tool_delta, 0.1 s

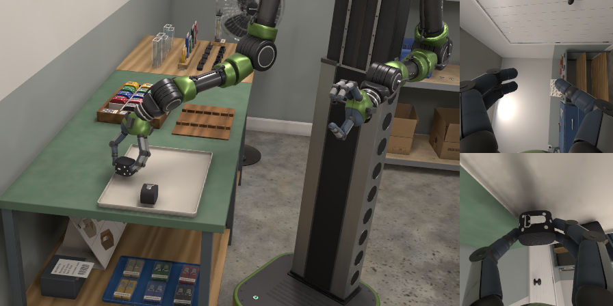R -251 791 1497, -21 86 -46, 91 0 -41, 48, tips 0 -33 145, 12 33 147, -12 32 147. L 280 496 1267, -68 -16 -71, -3 98 -20, 55, tips 0 37 135, 12 -35 135, -12 -36 136. Base. Camera 845, 3 44 90, 100 -7 0

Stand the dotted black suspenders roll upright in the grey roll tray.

R486500474495513489485t500514498i500489498m500490498 L500500500500500500499t500500500i500500500m500500500 B500500500
